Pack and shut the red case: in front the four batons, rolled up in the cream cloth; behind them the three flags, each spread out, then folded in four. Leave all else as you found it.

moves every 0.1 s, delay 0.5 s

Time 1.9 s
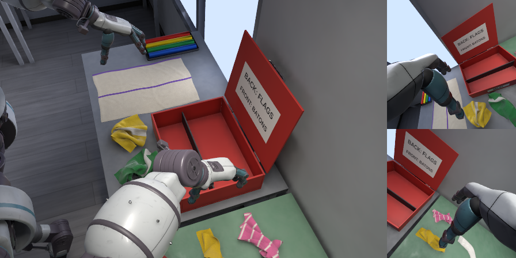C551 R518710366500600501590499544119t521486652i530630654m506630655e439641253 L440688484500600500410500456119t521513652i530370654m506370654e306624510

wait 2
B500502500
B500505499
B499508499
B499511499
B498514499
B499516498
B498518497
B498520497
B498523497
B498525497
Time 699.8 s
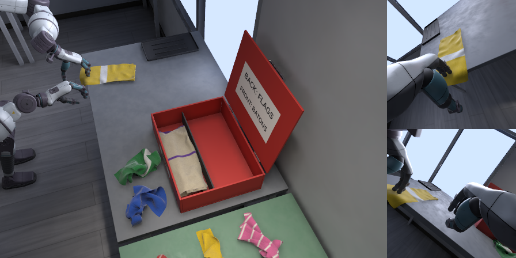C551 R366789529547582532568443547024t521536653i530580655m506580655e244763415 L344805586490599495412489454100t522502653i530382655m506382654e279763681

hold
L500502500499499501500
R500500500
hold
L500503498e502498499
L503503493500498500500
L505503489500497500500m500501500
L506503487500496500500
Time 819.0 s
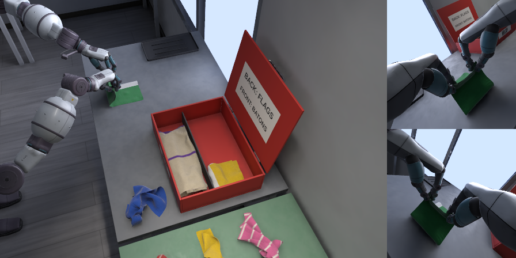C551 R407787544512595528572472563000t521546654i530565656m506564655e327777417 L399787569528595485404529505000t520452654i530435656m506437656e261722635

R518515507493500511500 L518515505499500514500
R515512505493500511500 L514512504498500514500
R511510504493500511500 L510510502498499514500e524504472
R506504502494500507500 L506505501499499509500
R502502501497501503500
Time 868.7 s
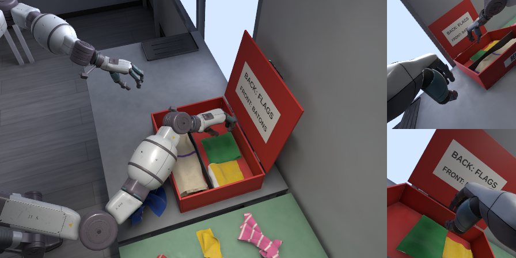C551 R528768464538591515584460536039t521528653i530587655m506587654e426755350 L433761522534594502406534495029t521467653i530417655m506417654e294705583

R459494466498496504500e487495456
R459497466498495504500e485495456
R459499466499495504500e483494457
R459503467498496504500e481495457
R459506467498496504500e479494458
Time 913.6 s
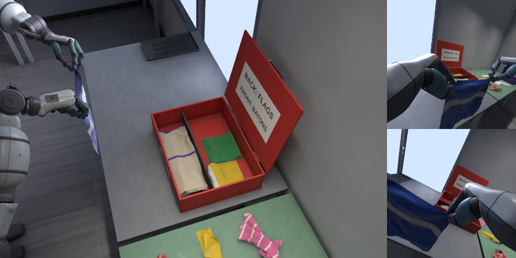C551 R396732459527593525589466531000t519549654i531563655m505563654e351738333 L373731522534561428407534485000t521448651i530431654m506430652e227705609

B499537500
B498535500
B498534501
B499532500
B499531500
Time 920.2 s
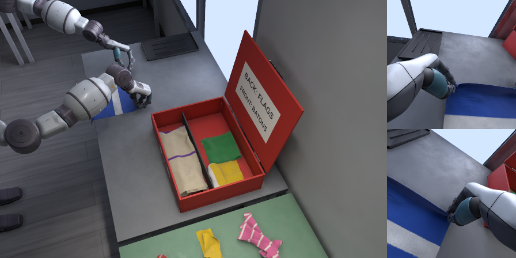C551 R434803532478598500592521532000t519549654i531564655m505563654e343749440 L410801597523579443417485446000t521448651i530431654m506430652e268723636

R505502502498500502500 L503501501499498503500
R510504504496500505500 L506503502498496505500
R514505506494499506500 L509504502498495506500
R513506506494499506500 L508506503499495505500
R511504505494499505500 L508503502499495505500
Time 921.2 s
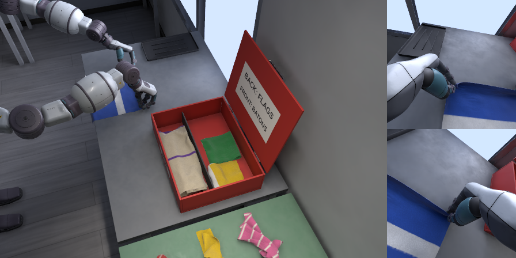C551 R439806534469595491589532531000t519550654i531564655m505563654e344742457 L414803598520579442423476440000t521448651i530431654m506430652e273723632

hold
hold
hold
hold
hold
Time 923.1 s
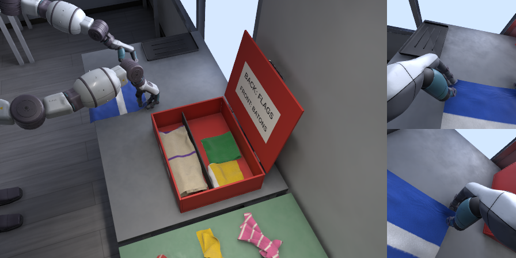C551 R440806535468594489589534531014t521541653i530575654m506575654e344740462 L415803598520579442425474439013t521459653i530425654m506425655e274723631

R511501501504500489500 L514501505518508505500e524488476
R511501502504500489500i501503500 L515501506519508504500e524491475
R511500502503500490500 L515501507519507502500e521491477
R509500502503500491500i500501500 L514501507519507501500
R508496502503500493500i499500500 L514498507516506500500
R506493502502500495500e501498493 L513497505514506500500
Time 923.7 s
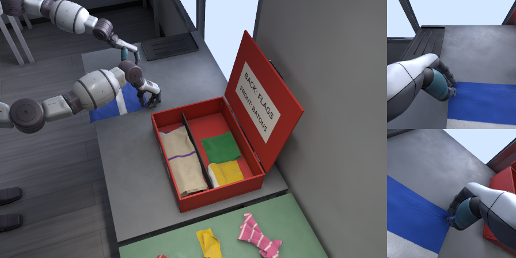C551 R444806536479598493592522532013t521541653i530573655m506575654e344743456 L419804601508590458421480442013t521459653i530425654m506426654e284719622

R504488501502500496500i500499500 L510492504511506500500
R500482501502500496500 L506484501510507499500
R494475499503500493500 L498474497509508497500
R489470497503500491500 L492468492509509495500e488471518
R490477496502500493500 L491475494506506496500
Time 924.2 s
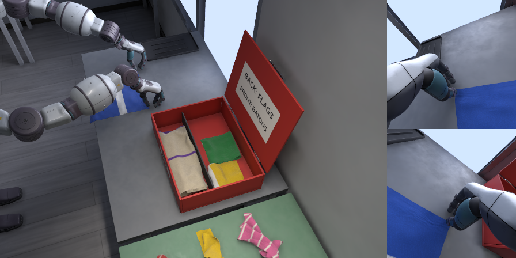C551 R450806537494600498594507533014t521541653i530575655m506575654e344745451 L426805605502599486415494448013t521459653i530425654m506425655e293716612

R494490498501500497500 L495488496502503498500
hold
R502504501
hold
hold
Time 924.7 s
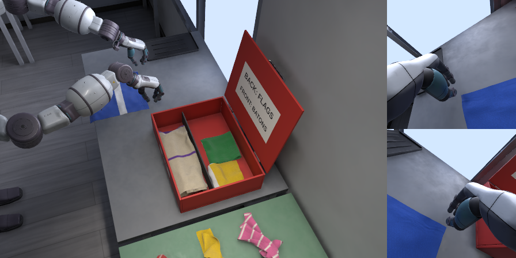C551 R448795537505600502594494533014t521541653i530575655m506575654e344745440 L426794605506600502409506460013t521459653i530425654m506425655e290706616

hold
R499498499 L500499499
L500500499
hold
R500500500 L500499500
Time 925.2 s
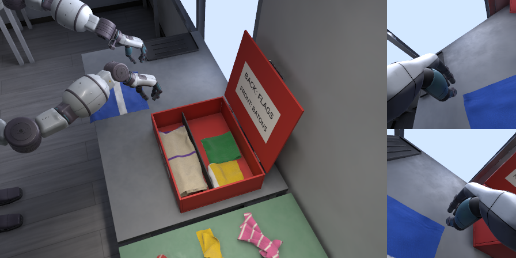C551 R448794537506600502594493533014t521541653i530575655m506575654e344746439 L425793605506600503408507461013t521459653i530425654m506425655e290706616

hold
hold
R487494496502500496500t500498500i500503500m500503500 L488495495502500496500t500502500i500498500m500497500
R474489491503500492500t500494500i500506500m500506500e494509460 L475490490503501492500t500506500i500494500m500494500
R465487487504500490500t500491500i500509500m500509500e491512451 L466487486504501490500t500509500i500491500m500491500
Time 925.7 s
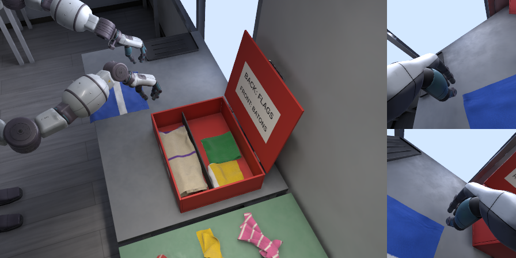C551 R448793536506600502594493533014t521541653i530575655m506575654e344746439 L425793604506600502408507461013t521459653i530425654m506425655e290706616

R464487488504500490500t500490500i500510500m500510500e489512456 L465486485504501490500t501510500i500490500m500490500
R464492489504500490500e487514461 L466492485504501490500
R466495489503500490500m500503500e486513463 L467495486503501490500
R465496489503500490500e485513466 L466497486503501491500
R464496489504500491500e485514468 L465497486503500491500t500501500
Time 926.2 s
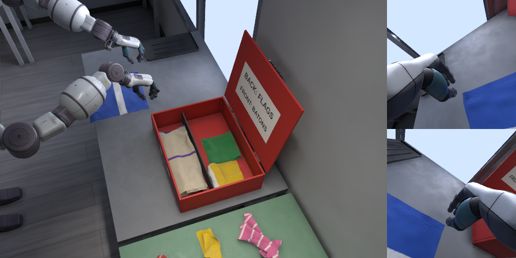C551 R442791534513599504594486533022t521537653i530579655m506579654e342748427 L420790602513599505409514462021t521462653i530421654m506421654e283702624

R464496488504500491500e484514470 L465496485504500490500
R464499488504500490500e483514472 L465499485504501490500
R465500489503500490500 L467499485504501490500
R465501489503500490500 L466502486504501491500
R465502489503500490500 L466503486504501491500e484514510
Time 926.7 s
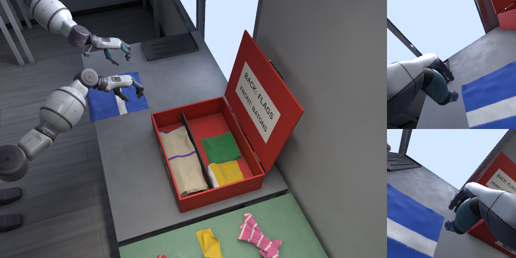C551 R425787529531594510589467531038t521529653i530587655m506587654e335755408 L403786595530595512412533464037t522471653i530413654m506413655e270702636

R464503489504500490500 L466504486504500491500e487512508
R465505488504500490500 L466505486504500490500e488514507
R465507488504500490500e479514480 L466507486504501490500e488519506
R466508489503501490500e479514481 L466510487504501490500e489520505
R465509490503500490500e478515484 L466511487504500490500e491521503
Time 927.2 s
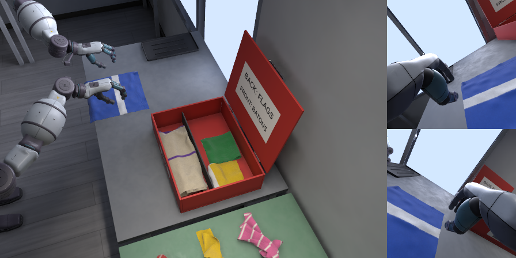C551 R408785524547587516582450528038t521529653i530587655m506587654e326763395 L386784587547587517419550468038t522471653i530413654m506412655e260709643

R466513490503500490500e476517484 L467513486504500490500e494523501
R468515489503500490500e476517485 L468516487504500491500e495524499
R469518490504500490500e475517488 L470519488505500491500e497526497
R471522491504501490500e475517490 L471523489505501490500e499528495
R475527492503501490500e476518493 L475528490504501490500e501530493
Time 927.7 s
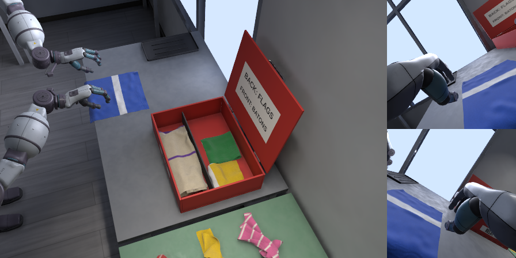C551 R391787518561576521572435525038t521529653i530587655m506587654e315770385 L370786581562576522429565473038t522471653i530413654m506412655e254717646

R480531494503500489500e477519496 L479532491504501490500
R487535496503500489500e480519500 L487536494504500490500e497543490
R493535498503500490500e484518504 L493536497504500491500e494544489
R497524499502500494500e490512504 L497526500503500494500
R499510500e496505502
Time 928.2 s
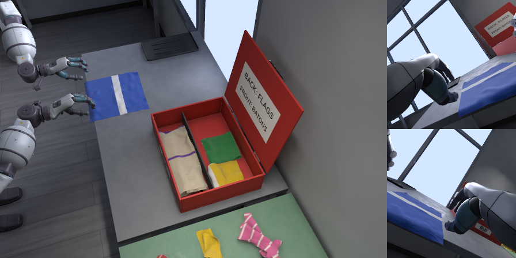C551 R375795514573563526560422520038t521529653i530587655m506587654e303778379 L355793574574562526441578479038t522471653i530413654m506412655e252730645

Re500500501 L500501500
hold
hold
hold
hold
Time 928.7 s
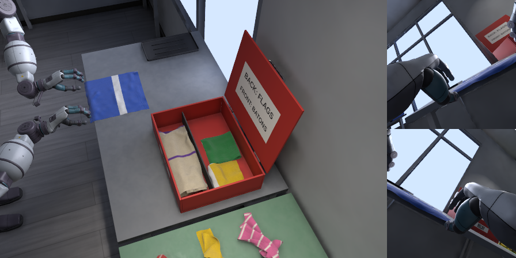C551 R371808513582550529547413517038t521529653i530587655m506587654e296785379 L350807572582550528453587484038t522471653i530413654m506412655e251744641

R501501500 L501501501
R501502501 L501502502
hold
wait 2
R504505500 L505504500
R509509501t500501500i500499500m500499500 L510508501t500499500i500501500m500501500
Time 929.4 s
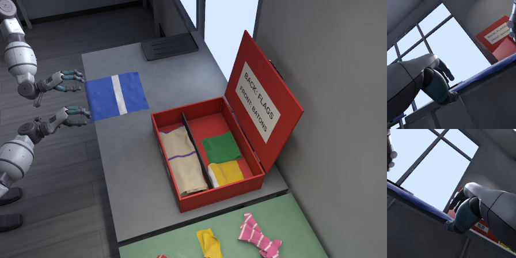C551 R371809512582550528547413517038t521529653i530587655m506587654e296785380 L350808572582550528453587484038t522471653i530413654m506412655e251745641

R514510503 L514510503t500497500
R515506505t500503500i500498500m500499500 L514507505t500499500
R512502505i500499500 L512502505e506498497
R509499503t501506499i500497499m500498500 L509498503t500496500i500502500m500502500
R505496501t500502500i500497500m500497500 L506495501t500499500i500501500
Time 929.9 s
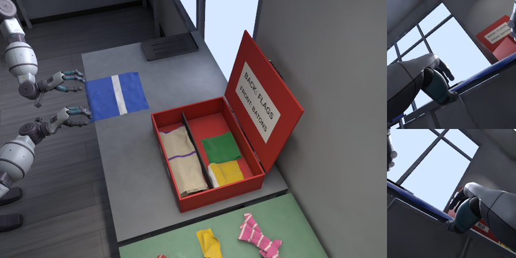C551 R373811513582550528547414517038t521529653i530587655m506587654e296786381 L352809573582550528453587484038t522471653i530413654m506413655e252746640

R502493500t500504500i500496500m500495500e504496500 L502494500500500501500t500497500i500504500m500505500
R500491500499500504500m500495500e506493498 L501491501499500504500t500496500i500504500m500505500
R500490501498500507500t500503500i500496500m500496500 L501490501498500507500i500504500m500505500
R500493501t500502500i500498500m500499500 L500492500498500505500t499500500i500501500m500501500
Rt500499500i500500501m500499500 Lt500496499i500502499m500502499
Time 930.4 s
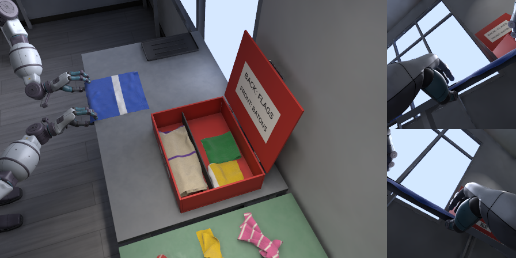C551 R378812515582550528547413517030t522534653i530584654m506585654e298786383 L357811575582550528453587484032t522467653i530415654m506415654e254745639

Rt500501500i500499500 Lt500494498i500503499m500502499
Rt500506499i500495499m500498500 Li500504500
Rt500501500i500498499m500499500 Lt500502501i500498501m500500501
Lt500505502m500499501
Lt500498500i500501500m500501500
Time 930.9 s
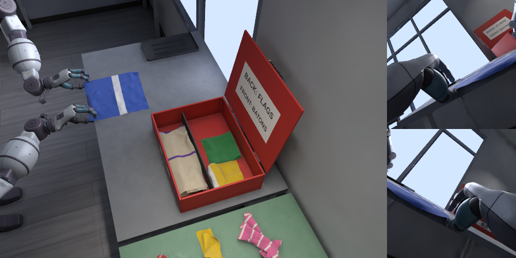C551 R378808515578556527553417518023t522537653i530580655m506580654e300784382 L357807575578556527447583482024t522464653i530419654m506420654e252741641

Lt500494499i500504499m500503499
Lt500493498i500505499
Lt500502501i500499501m500499501
Li500498501m500498501
Lt500504501
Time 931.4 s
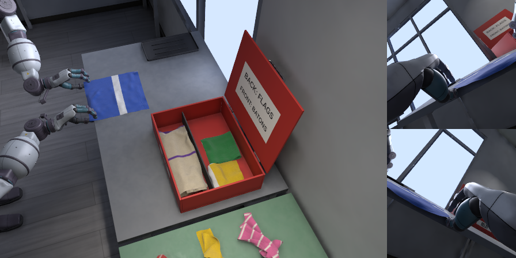C551 R378808515578556527553417518020t522538653i530578654m506578654e300784382 L357807575579556527447583482022t522464653i530420654m506421654e252741641

L500500500t500503501
hold
Lt500501500
Rm500499500 Lt500496500i500502500m500502500
Rm500501500 L500501500t500495499
R499501499500500501500t500503499m500499500 L499502499500500501500t501491498i500504499m500502499
R498502499t500501500i500501500 L499502499t500492498i500504499m500502499
R498502499t500503500i500498500m500495500 L498501499m500502499
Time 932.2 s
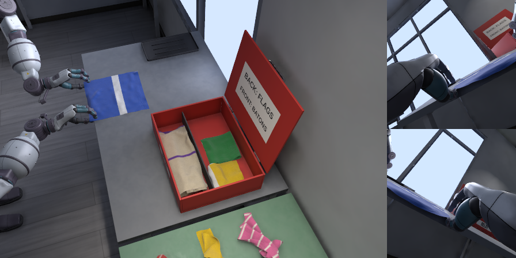C551 R378808515578556527553417518020t522538653i530578654m506578654e300784382 L357807575579556527447583482022t521464654i530421655m506422655e252741641

R498502500499500500500 L498502500
R499502500499500501500t500503500i500497500m500495500 L498502500499500501500
R499502500t500503500i500497500m500495500 L499502500t500498500i500501500m500501500
R499501499t500503500i500497500m500495500 L499502499t500497500i500502500
Rt500503500i500497500m500495500 L499502499t500503501i500500501m500501501
Rt499503500i500497500m500495500 Lt500500501i500502501m500503501
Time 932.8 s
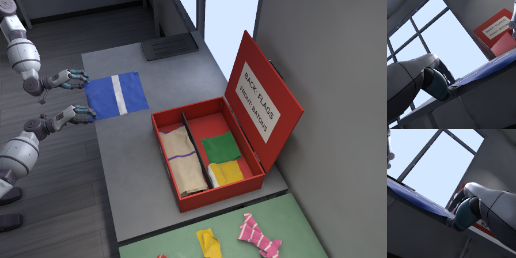C551 R377809514578556527553417518017t522540653i530578654m506575654e300784382 L357808574578556527447583482009t522455652i530427654m506425654e252742641

R500500500t499503500i500497500m500495500 Lt500499501i500503500m500504500
Rt500503500i500497500m500495500 Li500505500m500505500
Rt500504500i500497500m500495500 Lt500496500i500505500m500505500
Rt500504500i500496500 Lt500496500i500505500m500505500
Rt500504500 Lt500496500i500506500m500505500
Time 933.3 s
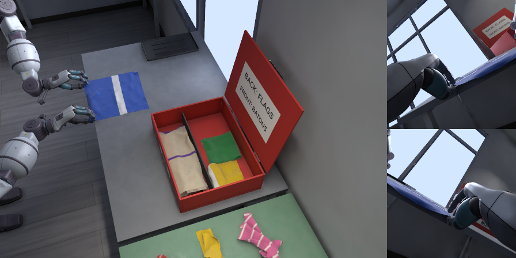C551 R377810514577557527554418519006t522544653i530573654m506568654e299784382 L356809574578557527446582481007t522454652i530427654m506426654e252742641

Rt500504500i500496500m500498499 Lt500495500i500506499m500505500
Rt500505500i500496500 Lt500499500i500507499m500505500
Rt500506500i500495500 Lt500491498i500507498m500503499
Rt500507499i500494499 Lt501489497i500508497m500503498
Rt501506498i500496498m501496498 Li500508497
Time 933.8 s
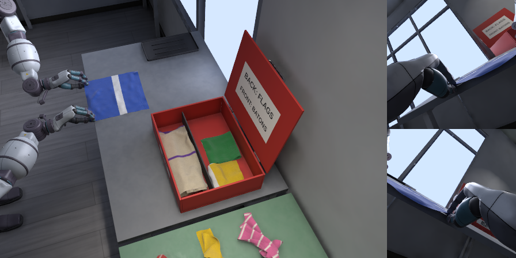C551 R377810514578557527554418519000t521548653i530568654m505563656e299784382 L356809574578557527446582481000t522452654i530433655m506433655e252742641

Rt501510497i499493498m501495498
hold
Rt501510497
hold
R501497500499500504500 L501496501499500504500e501491502
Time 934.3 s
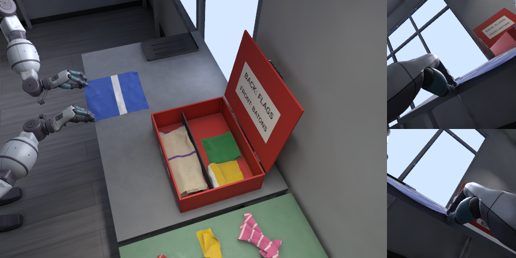C551 R377810514578557527554418519000t521550655i530567656m505564656e299784382 L356809574578557527446582481000t521452654i530435656m505437655e252742641

R503492501497500509500 L503491501497500509500e500483506
R505485502496500513500 L505484502496500512500e498476509
R506480502495500514500i500493497m500496498 L506480502495500514500t501489497e497474509
R509475503495500513500t501512496 L510475504495500514500t501488496m501503499e497470509
R513474504495500513500t502513496i500492497m500495498 L513474505495500514500t501487496i498509497e500468507
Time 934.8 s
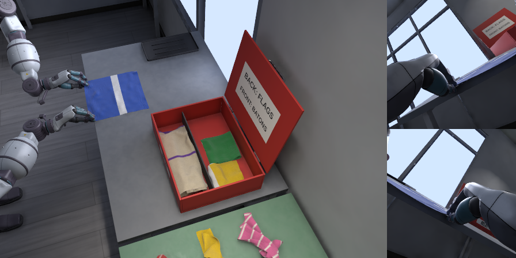C551 R377810514577557527554418519000t521550654i529566656m506563656e300783381 L356809574577557527446582481000t521452654i531435655m505437655e252741641

R520474507495500513500i500491497 L519474506496500513500t501486496i498510497e503468505
R526473509495500514500t501514496 L526473509496500513500t501485495i499511496m500504498e505468503
R532474512496500514500t501515495i499490496m501495497 L533474511495500514500t502484495e509466500
R536475512496500514500i499489496 L537475513495500514500t502482494i499511496e512466497
R540477513495500513500t501516494 L539477513495500514500t502481494i499511496e515467494
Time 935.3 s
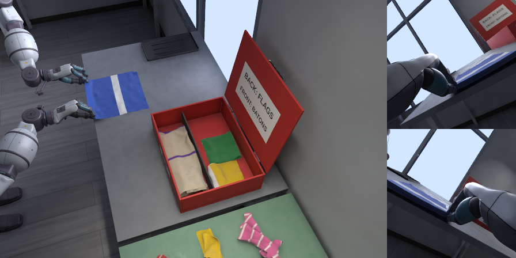C551 R379802515564574522570433524000t521551654i530567656m505562655e309775382 L359801575563574522430567476000t521451654i531435655m506437655e251728646

R542479514495499513500t502517494i499488495 L540479514495500513500t502480493m501504498e518468491
R542485515495499514500t502518494i499487495m501494497 L542485514495500513500t502479493i499512495
R543491515496500514500 L543491515495500513500
R543498515496500513500e522482535 L543499515495500514500e526483482
R542507515496500513500e520484536 L542506515495500514500e529486478
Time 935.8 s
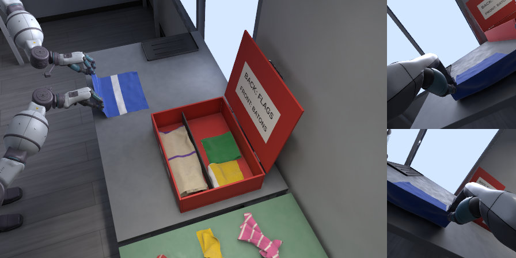C551 R393790520545588515583453528000t521551654i530567656m506561655e323764392 L373789580545588516417547471000t521452655i530437655m506438654e256712645

R540513513496500512500e517487537 L539512514496500513500e530492476
R537518512495500513500 L536517512496500513500e530499475
R533519511495500512500 L531520511495500513500e530504474
R528520510495500512500 L527521510495500513500e528508474
R524520508496501512500 L523519509496500512500e527512474
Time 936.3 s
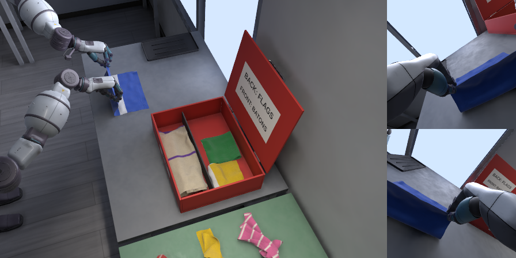C551 R414785527523597508592476532000t522552654i530567656m506561655e336754409 L393785587522597508408524468000t521452655i530438655m506438654e268701637

R520519507496501513500 L520517506496500512500e526514473
R517516506495500513500 L516515505496500513500e523516473
R514513505495500512500 L513512504496500513500e523515472
R509508503497500508500 L508508502497500509500
L504503501
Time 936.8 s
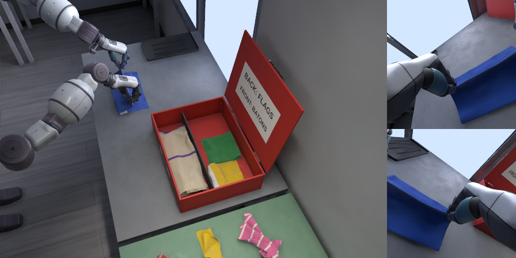C551 R429794532500600500594500533000t522553654i531567656m506561655e342749429 L408793592499600500405499467000t521453655i530438655m506438654e283703624

hold
hold
hold
hold
hold
